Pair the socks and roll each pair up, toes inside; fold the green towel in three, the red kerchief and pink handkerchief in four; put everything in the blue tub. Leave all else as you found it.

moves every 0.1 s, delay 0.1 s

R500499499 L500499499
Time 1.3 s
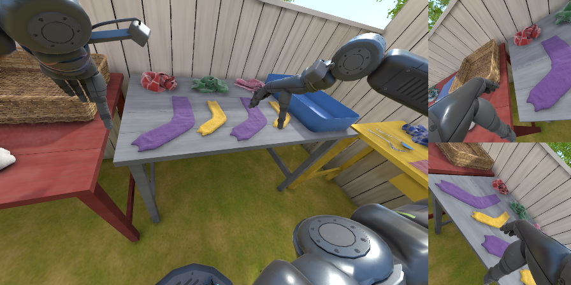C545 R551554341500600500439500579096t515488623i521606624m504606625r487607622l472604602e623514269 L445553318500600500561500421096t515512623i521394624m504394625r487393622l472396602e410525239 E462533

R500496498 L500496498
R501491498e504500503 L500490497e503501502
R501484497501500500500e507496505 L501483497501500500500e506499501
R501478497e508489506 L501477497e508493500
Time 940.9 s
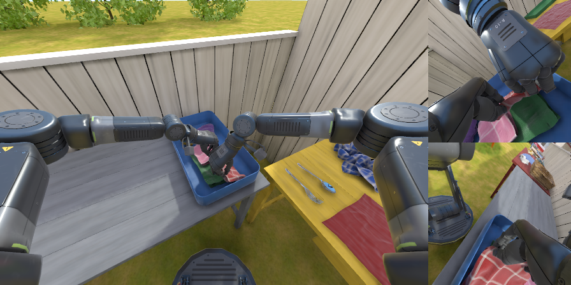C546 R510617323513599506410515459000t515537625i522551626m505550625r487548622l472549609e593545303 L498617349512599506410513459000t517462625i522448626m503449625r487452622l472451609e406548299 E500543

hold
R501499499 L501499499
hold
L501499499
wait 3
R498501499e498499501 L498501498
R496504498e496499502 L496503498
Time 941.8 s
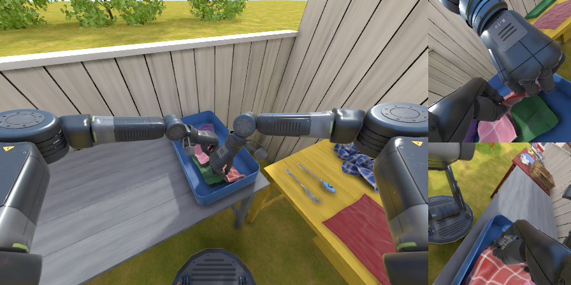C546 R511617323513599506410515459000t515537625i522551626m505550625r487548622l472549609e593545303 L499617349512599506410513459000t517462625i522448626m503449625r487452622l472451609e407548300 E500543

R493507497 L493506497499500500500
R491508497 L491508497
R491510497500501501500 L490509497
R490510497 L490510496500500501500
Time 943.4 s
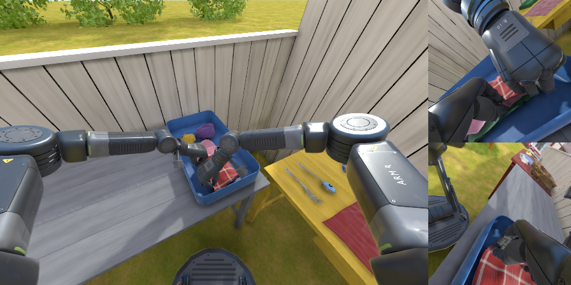C546 R498633319509599504409510459000t515537625i522551626m505550625r487548622l472549609e582555307 L486633345508600503409508459000t517462625i522448626m503449625r487452622l472451609e401556296 E500543

hold
hold
hold
R500498498t505539481 L500498498t503462481i496523489
R499497498t503528487i498488494m499496497r500504500l499505501 L499498498t502472487i498514494m501504497r500496500l499495501
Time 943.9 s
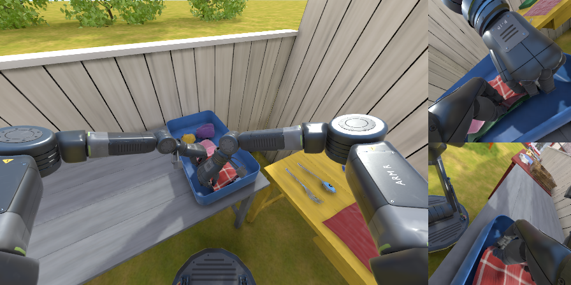C546 R498634319509599504409510459000t515537625i522551626m505550625r487548622l472549609e582555307 L486633345508600503409508459000t517462625i522448626m503449625r487452622l472451609e401556296 E500543

R498497498t501507496i499504499m499508499r500513500l499511501 L498497498t500494496i499498498m501493499r500487500l499489501
Rt500490499i499514500m499511500r500517500l500517500 L498497498t498510499i499487499m501489499r500484500l501485500
R499497498t500487500i499516500m500515500r501512500 L499497498t498513500i499485500m501487500r501488500l500487500
R499497498t500485501i499515500m500513501r500509500l501506499 L499497498t498516500i498485499m500488500r500491499l501494499
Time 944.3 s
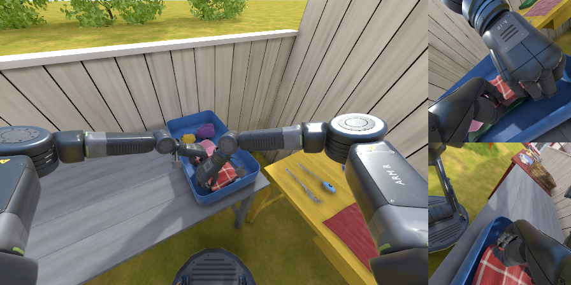C546 R497633319509599504409510459008t515536623i522559626m504559625r487562622l472562610e582555307 L485633344508600503409508459009t516464624i522441625m504440624r487439622l472439610e400555295 E500543

R498497499t500493500i499506499m500507500l500505500 L499497498t500507500i499494500m500494501l500493499
R498498499t500499500i499501500m500501500l500504500 Lt500501500i499499500r500497500
R499497498i500498500m500499500 L499498498i500502500l500496500
R499497498 L499497498
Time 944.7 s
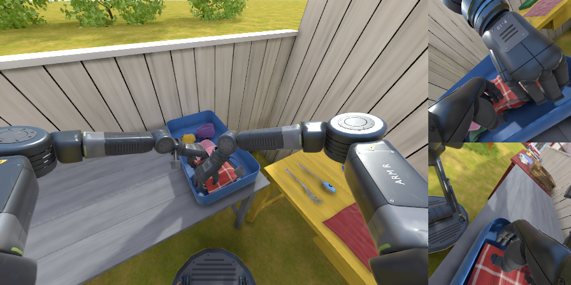C546 R496632319509599504409510459028t515526624i521568625m504568625r487568622l472569609e581555308 L484632344508600503409508459028t515475624i521431626m504432625r487433621l472431609e399555295 E500543

R499497499 L499497498i500501500
R499498499 L499497498
hold
hold
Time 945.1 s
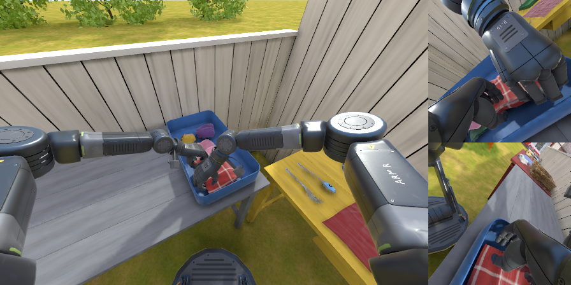C546 R496632318509599504409510459026t515526624i521567625m504568625r487568622l472570609e581554308 L483631344508600503409508459027t515474624i521433625m504432625r488432622l472430609e398555294 E500543

hold
hold
R500492499 L500493499
R500485499 L500485499
R501476499 L501476499
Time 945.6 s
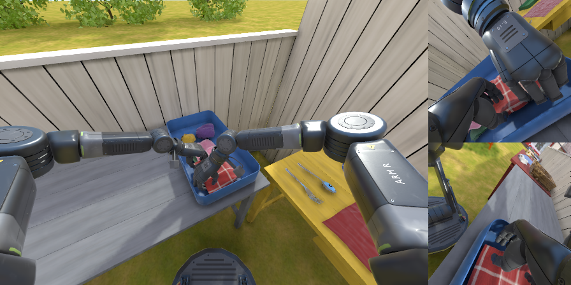C546 R496631318509599504409510459026t515526624i521567625m504568625r487568622l472570609e581554308 L483631344508600503409508459026t515474624i521433625m504432625r488432622l472430609e398554294 E500543

R501471499e503483499 L501471499
R502468499e505481498 L500468498
R503468500e504483498 L498467498
R505468501e506485497 L495468497
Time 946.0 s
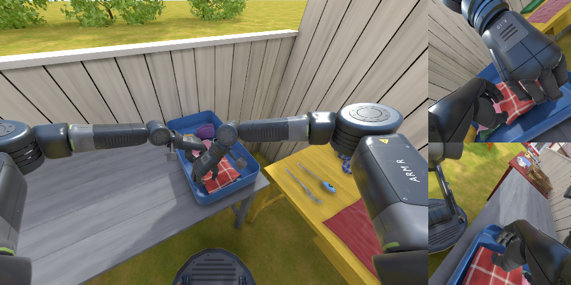C546 R496620318509599505409510459026t515526624i521567625m504568625r487568622l472570609e583547307 L483620344508600503409508459026t515474624i521433625m504432625r488432622l472430609e396549292 E500543

R508469503e508486496 L493469496
R511473504500504501500e513488494 L492473494500498500500
R513477505500508502500e517489492 L490478493500495500500
R515479506499511502500e517487491 L489482493500493500500
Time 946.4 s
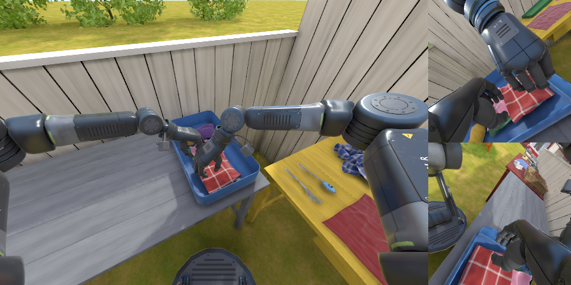C546 R499608320509600504409510461026t515526624i521567625m504568625r487568622l472570609e587541305 L480607342508600503410508458026t515474624i521433625m504432625r488432622l472430609e392543289 E500543

R517480507499512502500e520488489 L488483493500492500500
R519482508500514502500 L487485492500492500500
R522484509500514502500 L485486491500492500500
R524485510500514502500 L484488489500491501500
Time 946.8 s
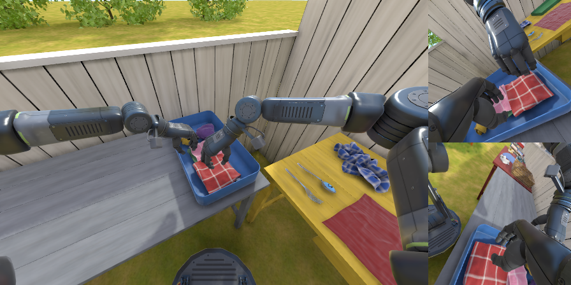C546 R505600323506600502403506478026t515526624i521567625m504568625r487568622l472570609e595536301 L475601340508600504415509448026t515474624i521433625m504432625r488432622l472430609e387539283 E500543

R526487511500514503500 L483489489500491501500
R527488512500513503500 L483491489500492500500e487495482
R528491512499512502500 L482493489500492500500e488496482
R529493512499512502500 L482494488500492500500
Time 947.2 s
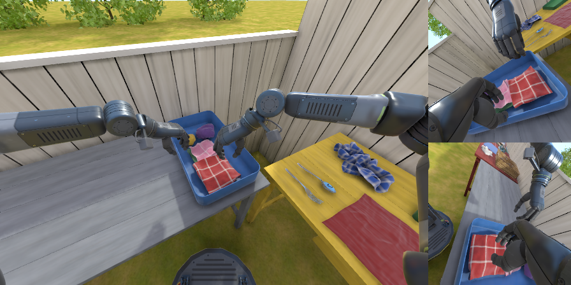C546 R516594328502600501400502498026t515526624i521567625m504568625r487568622l472570609e606535294 L468596336507600505422508438026t515474624i521433625m504432625r488432622l472430609e381536276 E500543

R528495512500512501500 L482495489500493500500
R523497510500509501500e515498486 L485498490500495500500
R516498507500506501500 L490498493500497500500
R509498504 L495499496500498500500
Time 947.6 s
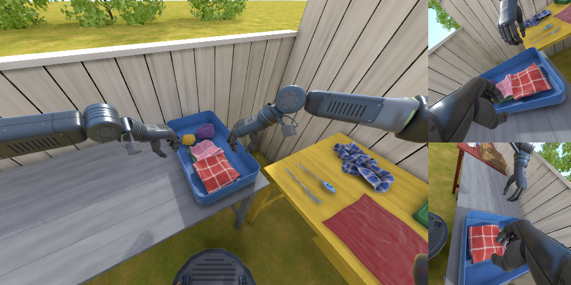C546 R527592334500600500401500514026t515526624i521567625m504568625r487568622l472570609e613535288 L460595331506600506429509430026t515474624i521433625m504432625r488432622l472430609e376537268 E500543

hold
hold
hold
R503499498501503501500t500494500i500506500m500505500r500506500l500506500 L499499499501499500500t500506500i500494500m500495500r500494500l500494500
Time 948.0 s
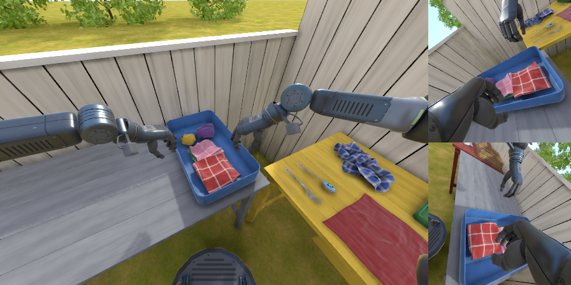C546 R529592335500600500401500516026t515526624i521567625m504568625r487568622l472570609e614535287 L459594331506600506430509429026t515474624i521433625m504432625r488432622l472430609e375537266 E500543

R506499498502507502500t500489500i500511500m500511500r500511500l500511500 L497498499501497500500t500511500i500489500m500489500r500489500l500489500
R510498497502510502500t500484500i500516500m500515500r500515500l500515500 L495498498502495499500t500516500i500484500m500485500r500485500l501487500
R513498497503512502500t500482500i500517500m500517500r500517500l501513500 L495497498503494499500t500518500i500483500m500483500r500483500l501487500
R514498496503514503500t500481500i500518500m500518500r500517500l501513498 L494498498503494498500t500518500i500482500m500482500r500484500l501487498
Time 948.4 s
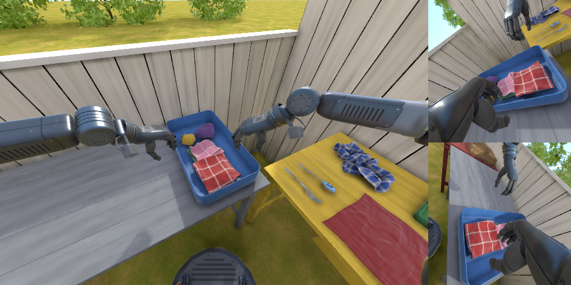C546 R531592334498600502403497524046t515517624i521578626m504578625r487578622l472581610e617535284 L458594331507599508433510426046t515483624i521422626m504422626r488422622l472420609e374538265 E500543

R514498496503515504500t500482500i500518500m500518500r500518500l501512496 L494498499503494498500t500518500i500483500m500482500r500484499l500487496
R514498497503514504500t500483499i500513500m500518500r500517499l500511495 L493498499503494499500t500517498i500484498m500482499r500482499l499485494
R514499497503514503500t500489498i500507499l500508496 L494498498503494499500i500490498l499489495
R514498497503514503500i500505499r500506499l499507497e511498482 L494498499503493498500i500494499m500494500r500492500
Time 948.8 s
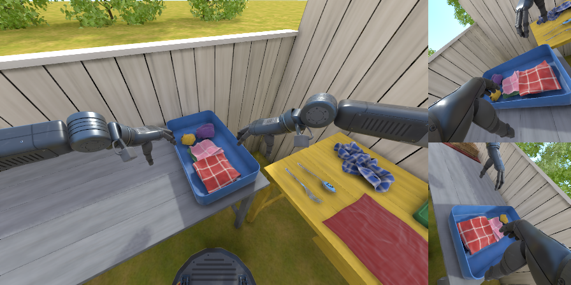C546 R537591334493599508412490546096t515491624i521602626m504603626r487603622l473597606e624535276 L455594331508599514441516421096t515508624i521398625m504397625r488398622l472400605e372539261 E500543

R513498497503514503500l499506497e511499482 L494498499503493498500l500497498
R513498497504514503500l499506497e511502482 L494498499503494499500
R513499496503514503500e510505483 L494499499502494499500
R513498497503514503500e510505483 L494498499503494498500l500500501
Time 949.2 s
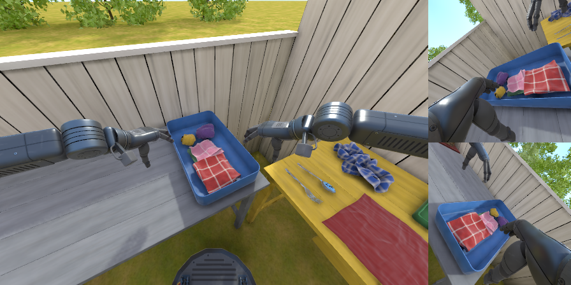C546 R543591333491599514423484562096t515488623i521605624m504606626r487606621l472604603e629536269 L452594331509598518449520416096t515512623i521394624m504394626r488393622l472396602e371542258 E500543

R513499497503514503500e509507484 L493499499503494498500l500500501
R513498497503514503500e509509484 L493498499503493499500
R513499497503514503500e508508485 L494498499503493499500
R513499497503514503500 L494499499503494498500l500499500
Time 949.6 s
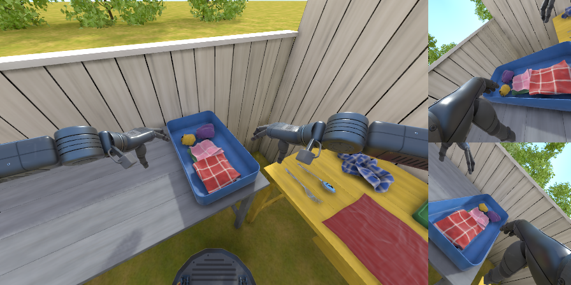C546 R548591332490597521438478576096t515488623i521605624m504606626r487606621l472604602e633538262 L449593331509597524458525413096t515512623i521394624m504394626r488393622l472396602e369543255 E500543

R513499497503514503500 L494499499502494498500
R513498498503514504500 L494499499502494499500
R513498498503514504500 L494498499503494499500
R513499498503514503500 L494498499503494499500
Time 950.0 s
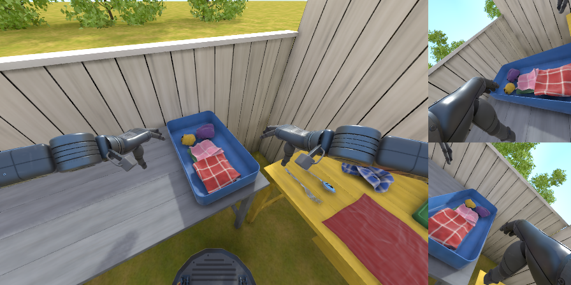C546 R553590332490596526454472584096t515488623i521605624m504606626r487606621l472604602e635542256 L447593331509596527466529411096t515512623i521394624m504394626r488393622l472397603e368545253 E500543

R512499498503513503500 L494499500503494498500
R510499498503511502500 L495499500502494499500
R507499498502508502500 L496499500501496499500
L498499500
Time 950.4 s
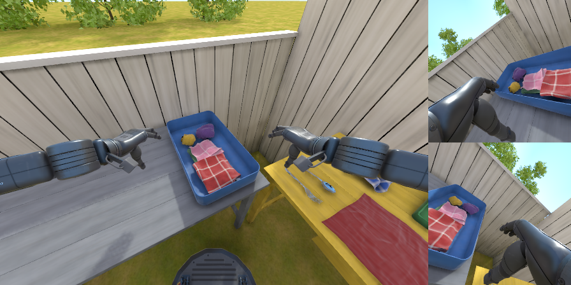C546 R558590331491594533473466590096t515488623i521605624m504606626r487606621l472604602e637545252 L444592331508594532475533409096t515512623i521394624m504394626r488393622l472397603e367546251 E500543

R501499500500502500500
hold
hold
hold
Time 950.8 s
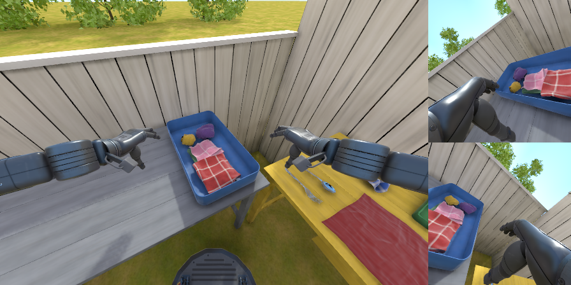C546 R559590331491594533476465591096t515488623i521605624m504606626r487606621l472604602e637545252 L444592330508594532476533409096t515512623i521394624m504394626r488393622l472397603e367546250 E500543

hold
R500500501 L500500501
R500501501
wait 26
E505499
E523496
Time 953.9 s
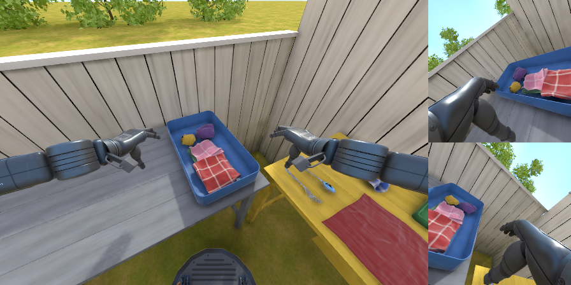C546 R559590331491594533476465591096t515488623i521605624m504606626r487606621l472604602e637545252 L444593331508594532476533409096t515512623i521394624m504394626r488393622l472397603e367546250 E500543

E550490
E582483
E612477
E636472
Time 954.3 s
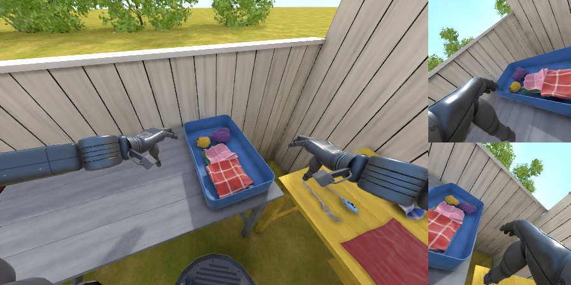C544 R576591319497594534492465594096t515488623i521605624m504606626r487606621l472604602e639546228 L463593339514594530460533414096t515512623i521394624m504394626r488393622l472397603e373547272 E510541

E652469
E657467
E655468
E643470
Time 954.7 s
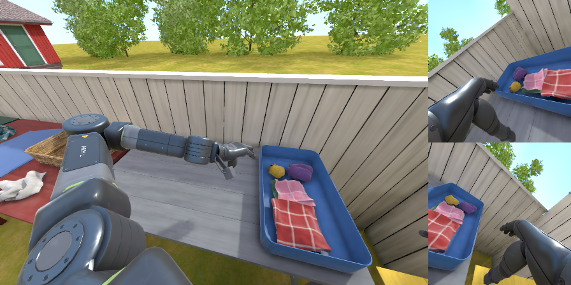C536 R616594258518594530547465581096t515488623i521605624m504606626r487606621l472604602e616550147 L535597339529594517418533453096t515512623i521394624m504394626r488393622l472397603e424551336 E545534

E621475
E592481
E559488
hold
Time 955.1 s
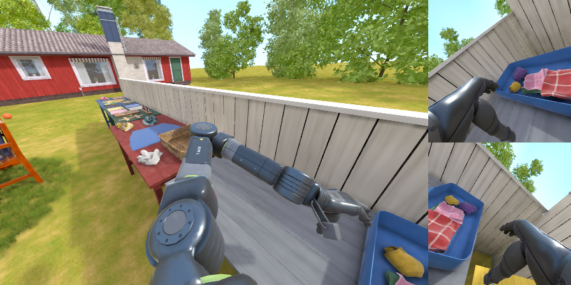C528 R617598191531594516583465543096t515488623i521605624m504606626r487606621l472604602e557553098 L591600303533594499406533504096t515512623i521394624m504394626r488393622l472397603e495554360 E577527

hold
hold
hold
hold
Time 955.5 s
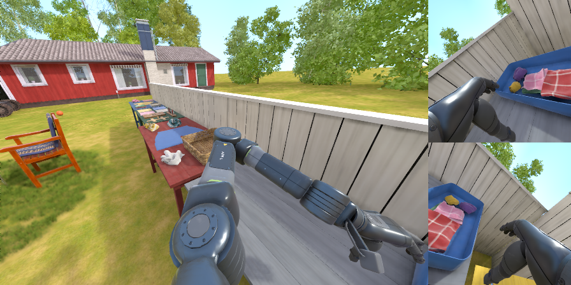C527 R613599179532594512587465534096t515488623i521605624m504606626r487606621l472604602e543554093 L599601293533594495407533514096t515512623i521394624m504394626r488393622l472397603e510555360 E583526

hold
hold
hold
hold
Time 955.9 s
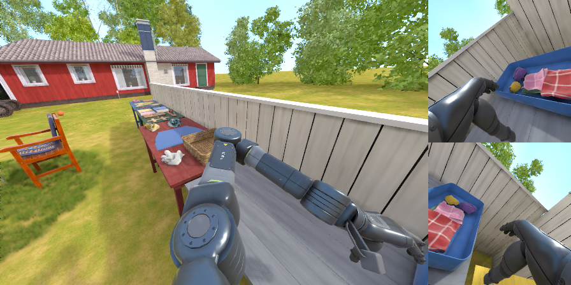C527 R613599179532594512587465534096t515488623i521605624m504606626r487606621l472604602e543554093 L599601293533594495407533514096t515512623i521394624m504394626r488393622l472397603e510555360 E583526

hold
hold
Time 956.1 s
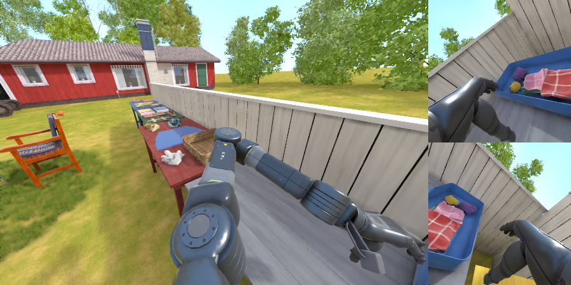C527 R613599179532594512587465534096t515488623i521605624m504606626r487606621l472604602e543554093 L599601293533594495407533514096t515512623i521394624m504394626r488393622l472397603e510555360 E583526

hold
hold
hold
hold
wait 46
done
